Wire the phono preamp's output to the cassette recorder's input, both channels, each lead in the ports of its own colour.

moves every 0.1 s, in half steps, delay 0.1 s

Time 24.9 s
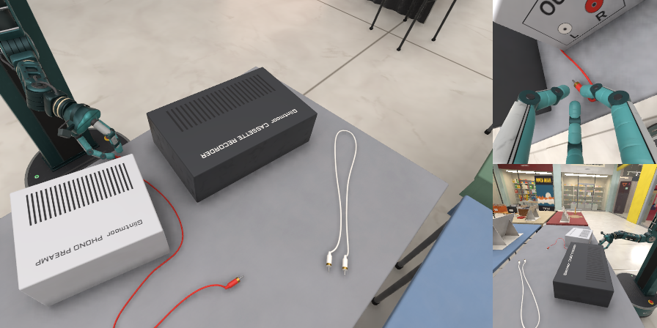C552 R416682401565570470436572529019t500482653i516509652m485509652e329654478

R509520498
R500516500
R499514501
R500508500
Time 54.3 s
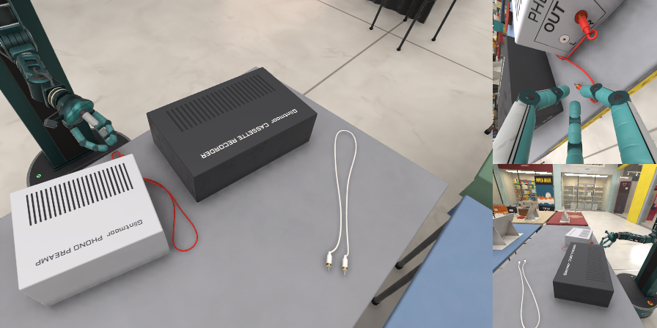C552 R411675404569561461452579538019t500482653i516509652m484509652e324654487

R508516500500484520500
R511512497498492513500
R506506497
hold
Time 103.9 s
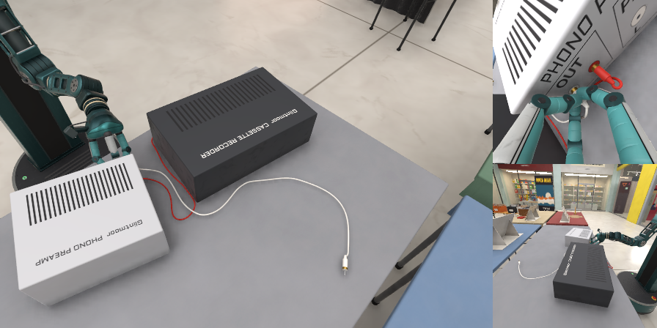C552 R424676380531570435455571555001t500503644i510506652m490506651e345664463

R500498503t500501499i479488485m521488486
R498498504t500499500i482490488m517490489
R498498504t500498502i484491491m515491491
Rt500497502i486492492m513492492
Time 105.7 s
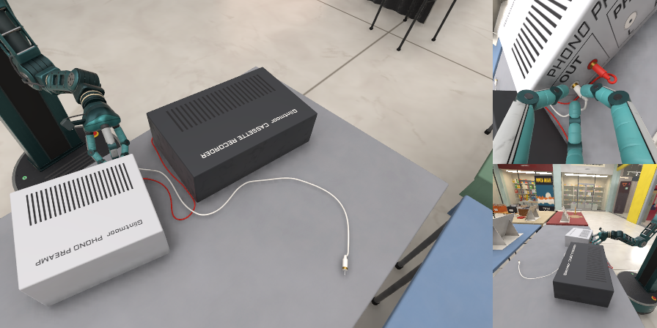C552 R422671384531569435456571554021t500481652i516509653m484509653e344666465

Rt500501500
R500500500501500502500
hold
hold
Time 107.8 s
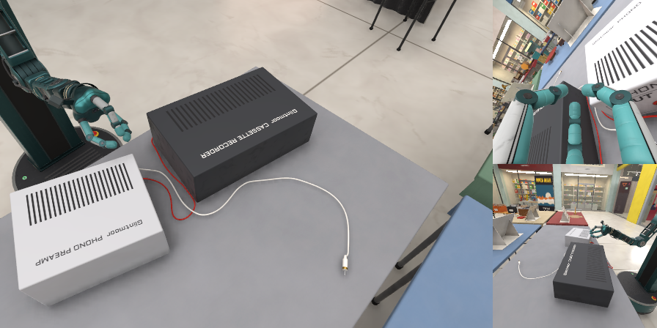C552 R431646382573526436469595503025t500479652i518510653m482510653e337667462

R509492478505470514500
R509494481508476521500
R508494484510482527500
R508494487513490531500
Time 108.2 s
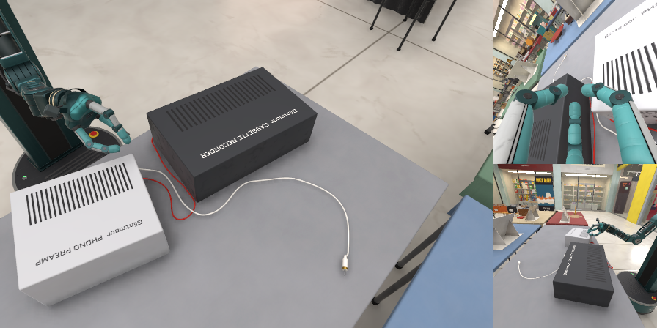C552 R433645379582535454460591499025t500479652i518510653m482510653e339663453

R504496489515496531500
R501498494517502533500
R500498497517504533500
R500498500517506530500
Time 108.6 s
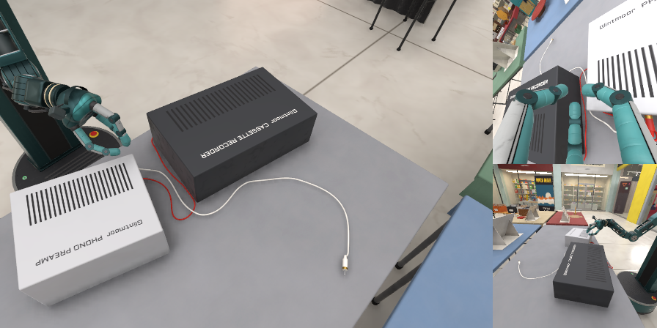C552 R434645376573557462440580506025t500479652i518510653m482510653e345656445

R500500503517508530500
R498500504515510531500
R498498507514512529500
R496498508514514529500
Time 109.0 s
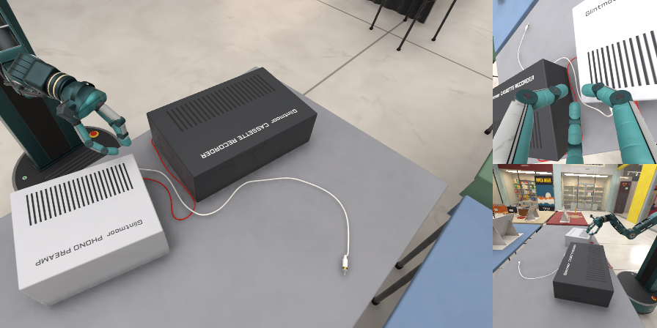C552 R433646377556576467425563518025t500479652i518510653m482510653e352650441

R497498510514514529500
R496498511516514528500
R496498511516514528500
R494498512514514529500
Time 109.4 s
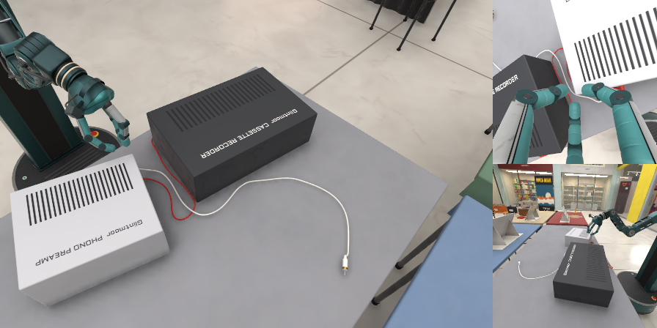C552 R432646379535589471416544532025t500479652i518510653m482510653e359642439

R494496512512514526500
R496498508507510517500
hold
hold
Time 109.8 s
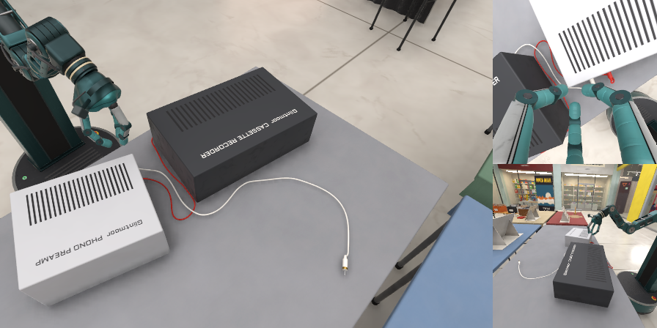C552 R430646381516596477413525543025t500479652i518510653m482510653e366634438

hold
hold
hold
B504500500
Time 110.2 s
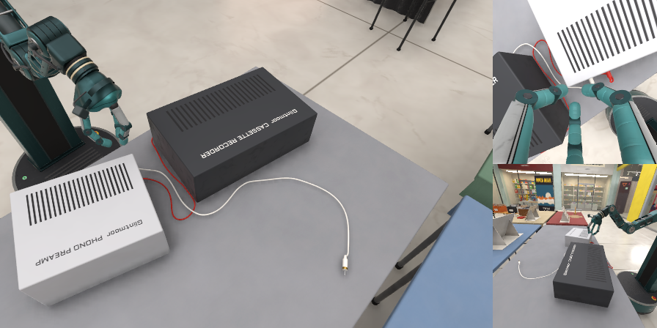C552 R430646381516596477413525543025t500479652i518510653m482510653e366634438

B510500501
B518500503
B526500504
B533500505
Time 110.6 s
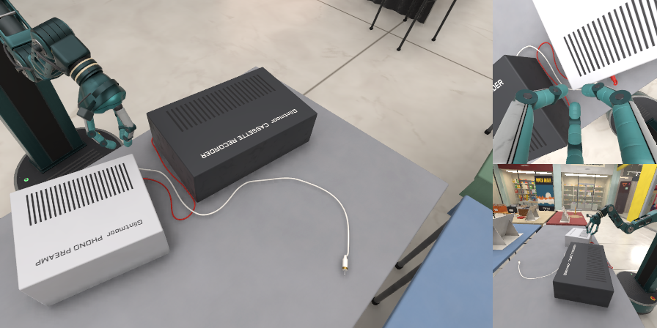C552 R434645379517596477413525543025t500479652i518510653m482510653e369634435

B540500506
B546500508
B552500508
B556501509
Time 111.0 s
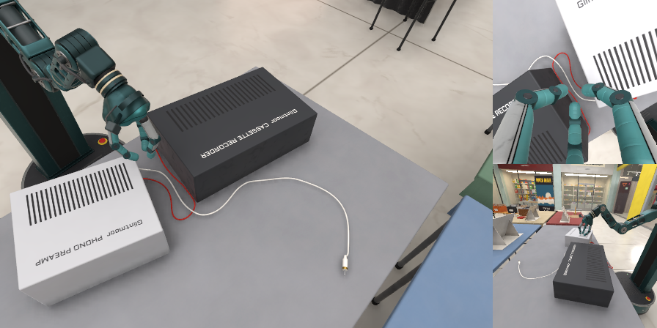C552 R451646370517596477412525541025t500479652i518510653m482510653e383634427

B561501510
B566501509
B569500508
B571501509
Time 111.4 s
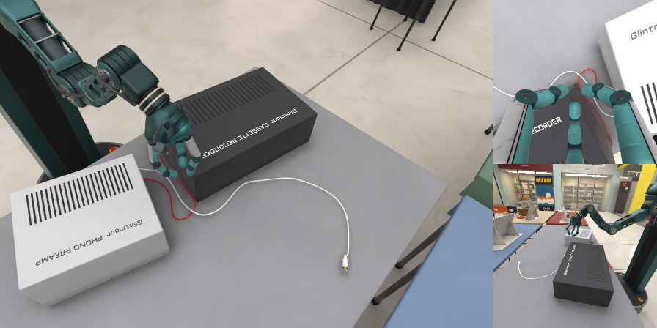C552 R475646358517596478411525539025t500479652i518510653m482510653e405634413

B573501511
B574501511
B574501510
B573501510
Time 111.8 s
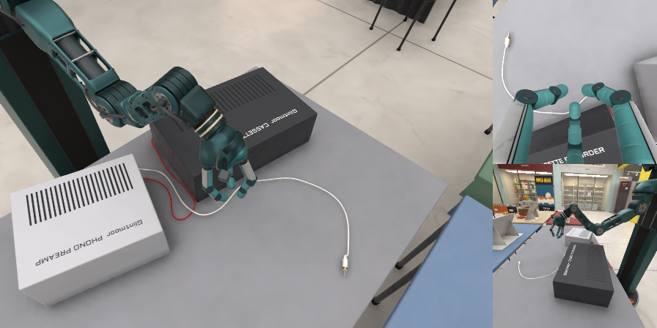C552 R504646345518596478410525536025t500479652i518510653m482510653e432634398

B572501510
B569501509
R498498501 B566501509
B562500508
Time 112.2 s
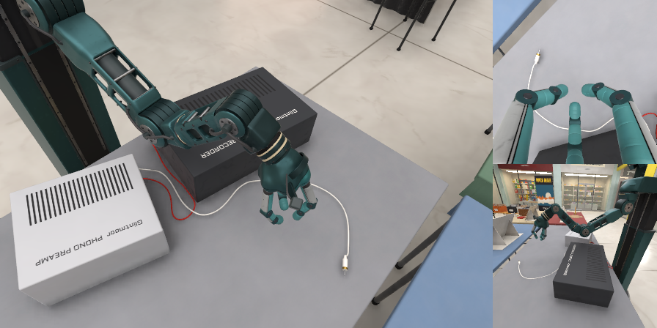C552 R533646333519596479409525533025t500479652i518510653m482510653e459634383

B558500508
B553500508
B547500508
B540500506
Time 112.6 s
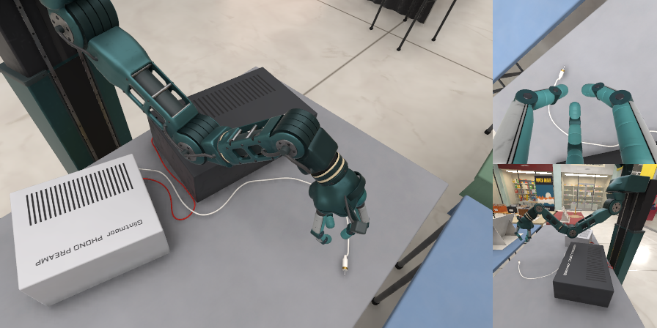C552 R555646323519596479408525531025t500479652i518510653m482510653e481634372

B534500506
B527500504
B519500503
B512500502
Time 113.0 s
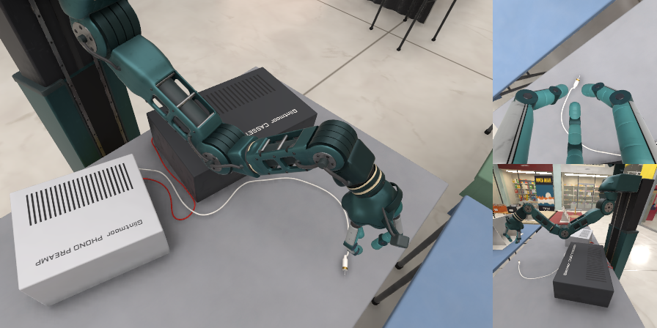C552 R568646319519596480408525530025t500479652i518510653m482510653e495634365

hold
hold
hold
hold
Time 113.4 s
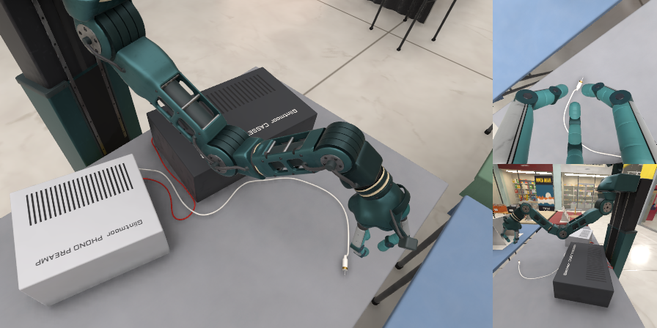C552 R570646318519596480408525530025t500479652i518510653m482510653e498634364

hold
R503508501501500502500
R504538507509496509500
R505572513516490518500
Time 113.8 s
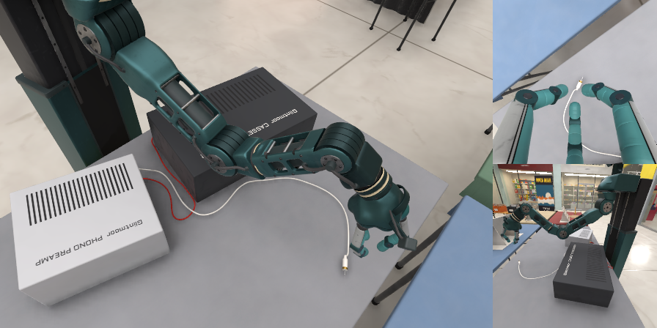C552 R570647318519596481407524529025t500479652i518510653m482510653e498634364

R505590518521488523500
R505592518520488521500
R503590514517490516500
R500582509513494511500
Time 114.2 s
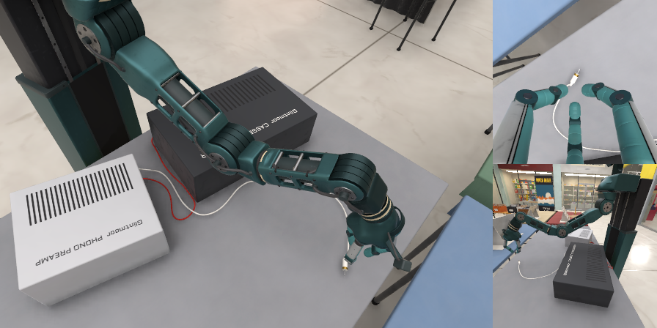C552 R571666323504600496403505523025t500479652i518510653m482510653e499632363

R500550504505498506500
hold
R500500500
hold
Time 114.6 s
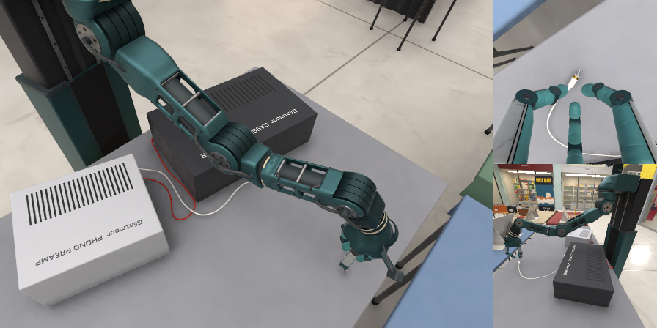C552 R571675323500600500402500522025t500479652i518510653m482510653e500631363

R498502501
R500518500
R500534500502498499500
R498542501
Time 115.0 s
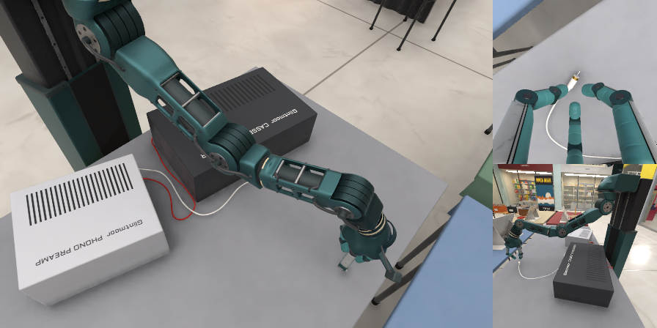C552 R571677324500600500402500522025t500479652i518510653m482510653e499631363

R498542501
R498536501
R500524500
R500516500
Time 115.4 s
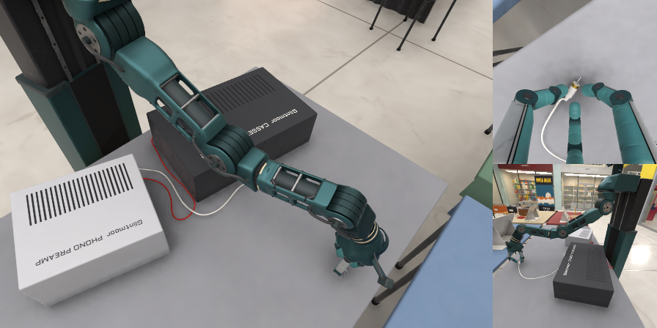C552 R570685324500600501402500521025t500479652i518510653m482510653e498633363

R500512500
R500508500
hold
hold
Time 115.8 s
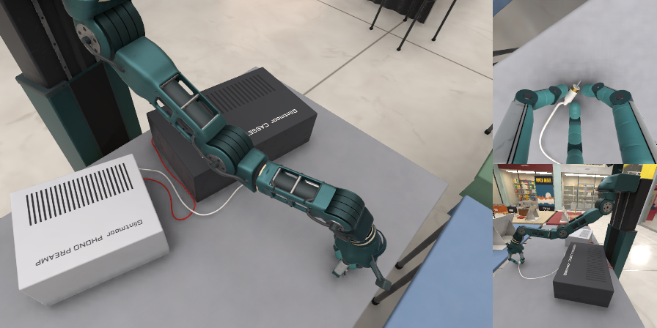C552 R570688324500600500402500521024t500479652i518510653m482510653e498633364

Rt500503500i497498500m503498500
Rt500505500i495497500m505497500
Rt500505500
Rt500505500i495497500m505497500
Rt500506497i492495496m508495496
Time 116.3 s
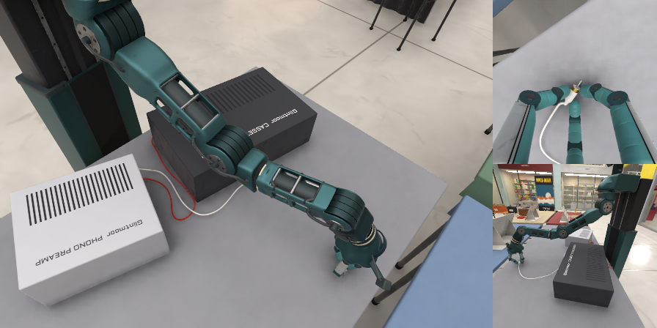C552 R570688324500600500402500521017t500483653i515509653m485508653e498633364

R500504500t500519490i477486484m523487484
Rt500529480i465480469m535480469
R500504500t500533477i466480467m534480467
R500504500i468482469
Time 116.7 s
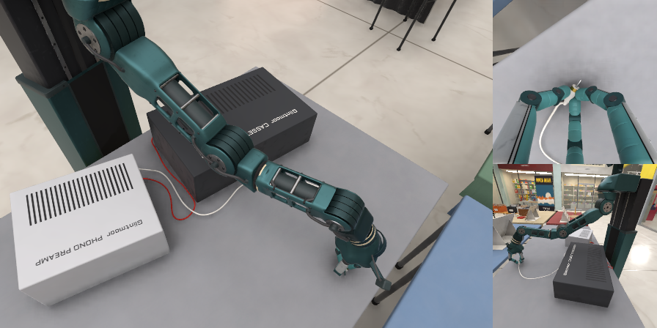C552 R570688324500600500402500521006t500483653i508504650m493504650e498633364

R500504500m531482469
hold
R500500500
R500496500
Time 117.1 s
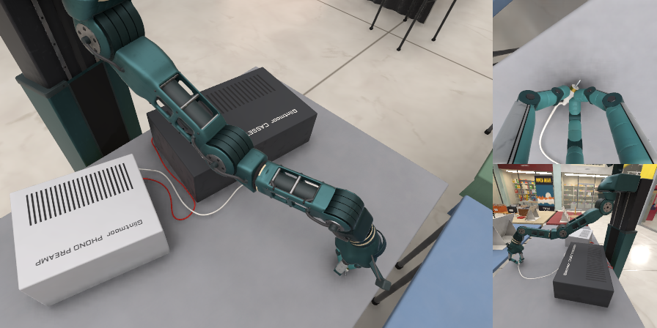C552 R570688324501600500402501521004t500483652i506504649m494504649e498633364

R500488500
R500478500
R500466500
R500454500
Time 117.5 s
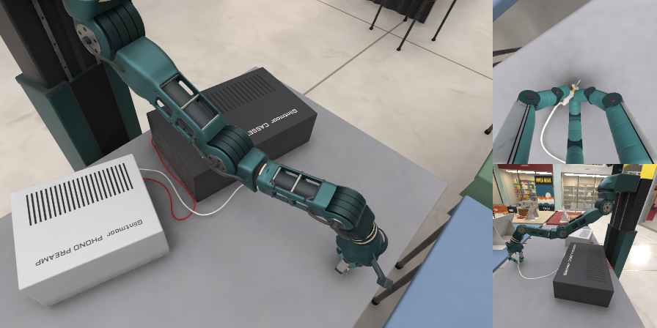C552 R570685324500600500402500521004t500483652i506504649m494504649e498633364

R500438500
R500430500
R500452500
hold
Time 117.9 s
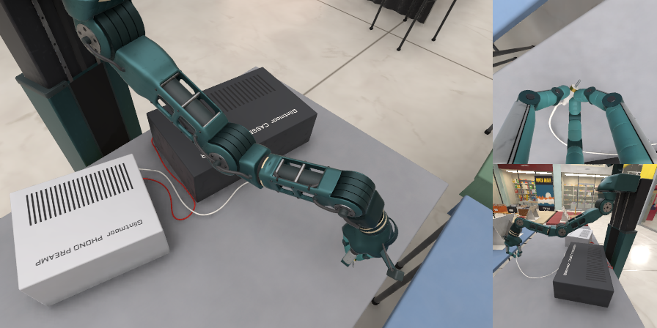C552 R570672323501600500402501521004t500483652i506504649m494504649e499631363

hold
hold
hold
R475476509500488500500
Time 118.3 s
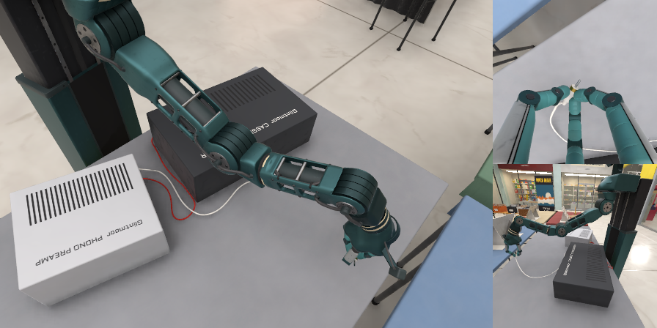C552 R570671324500600500402500521004t500483652i506504649m494504649e500630362

R451452514497476499500
R436442516496470497500
R434444516498470496500
R435444518498472496500
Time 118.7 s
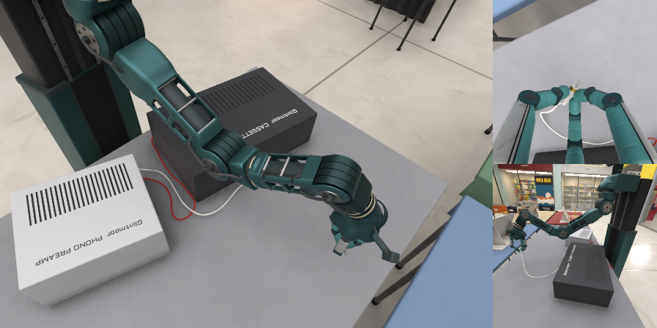C552 R560662326502600498400502505004t500483652i506503649m494503649e495635362

R440450518497474499500
R461468511498482501500
R484488504
hold
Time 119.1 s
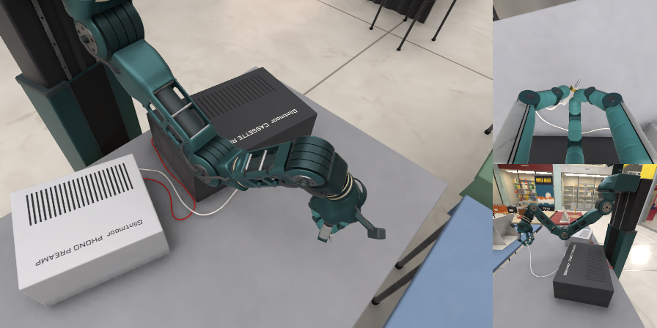C552 R551653329505600497401504489004t500483652i506503649m494503649e491639361

hold
hold
B493500496
B482500488
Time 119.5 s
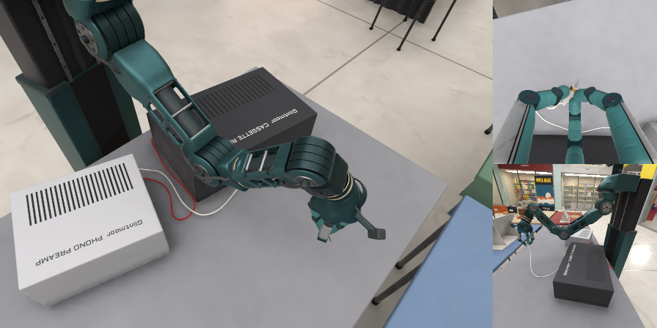C552 R550654329504600497401504490004t500483652i506503649m494503649e491639360

B469501479
B457501470
R492494502 B447502465
R494496501499500498500 B440502460
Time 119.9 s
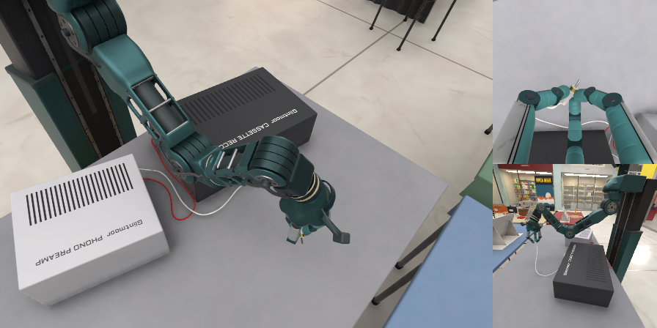C552 R532654328503600497400503496004t500483652i506503649m494503649e478639363

B436502458
B435503457
B437503457
B441502461
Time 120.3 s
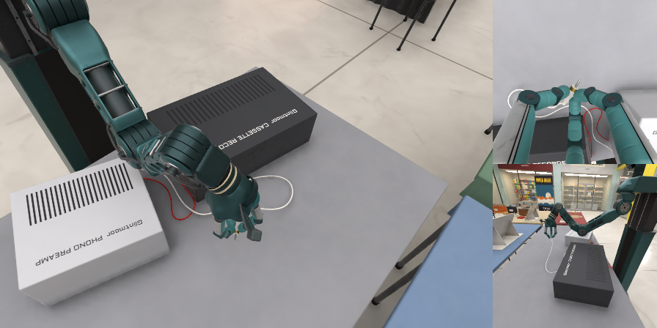C552 R497653329504600496400504509004t500483652i506503649m494503649e449639370

R503502500 B447502467
B457501472
B469501479
R506504497 B482501488
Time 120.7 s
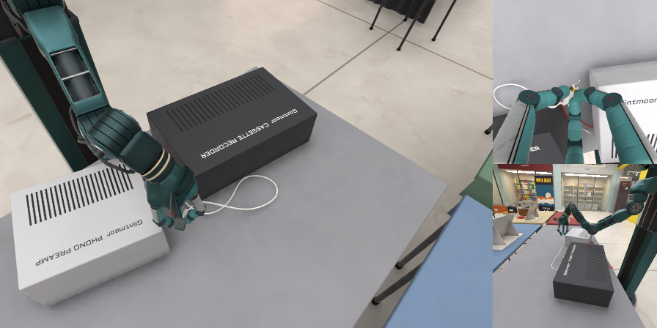C552 R471653334504600496402504518004t500483652i506503649m494503649e425639380

B492500496
R506504497 B492500502
B482500503
B470500504
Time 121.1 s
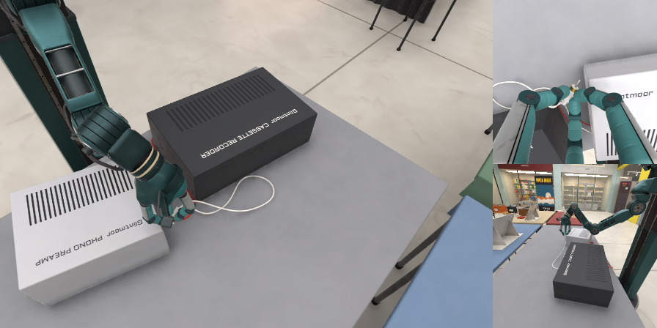C552 R468654336503600496402504520004t500483652i506503649m494503649e420639383

B460500507
B451500508
B443500509
B437500510
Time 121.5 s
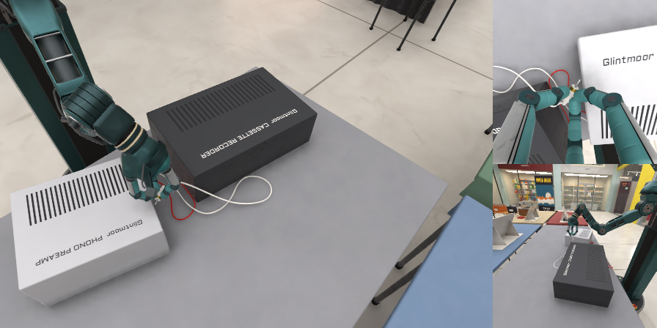C552 R456653351503600496402504518004t500483652i506503649m494503649e410639396

B434499511
B432499511
B431499510
R500500500 B433500509
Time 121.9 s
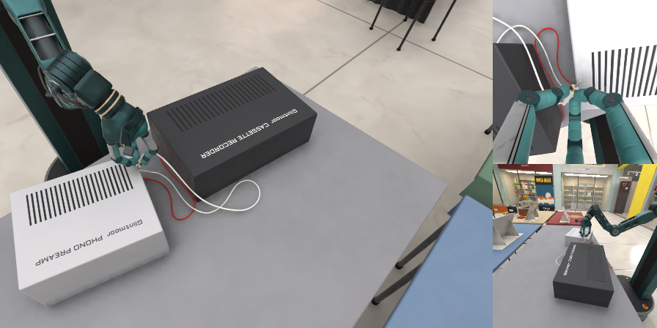C552 R440653375503600496401504515004t500483652i506504649m494503649e393639417

B437500508
B444500508
B451500509
B459500507
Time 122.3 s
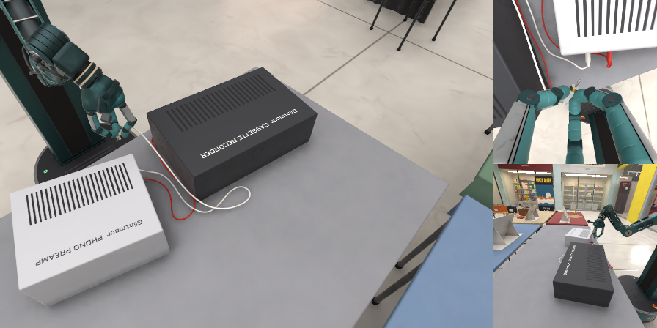C552 R424653395504600496401504513004t500483652i506504649m494503649e376639437

B469500505
B480500503
B491500501
hold
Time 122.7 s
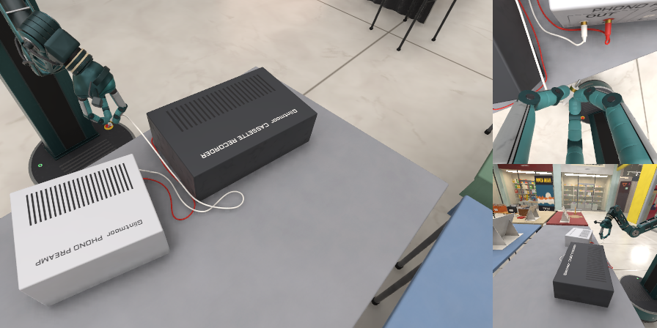C552 R417653405504600496401504511004t500483652i506504649m494503649e367639448

hold
hold
hold
hold
